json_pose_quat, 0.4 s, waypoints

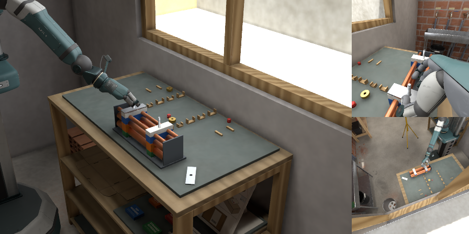R 573 487 148, 0 63 -77, 100 2 2, 27, tips 16 18 107, 17 76 107, 6 44 73. Base. Camera 1824 -207 853, -72 51 -47, 58 81 -1
{"arm": {"position": [0.573, 0.487, 0.148], "rotation": [0.234, -0.658, -0.674, -0.241], "gripper": 0.027, "thumb": [0.016, 0.018, 0.107], "index": [0.017, 0.076, 0.107], "middle": [0.006, 0.044, 0.073]}, "base": [0.000, 0.000, 0.000]}

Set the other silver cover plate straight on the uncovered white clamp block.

{"arm": {"position": [0.568, 0.486, 0.175], "rotation": [0.120, -0.569, -0.802, -0.136], "gripper": 0.026, "middle": [0.006, 0.044, 0.074]}}
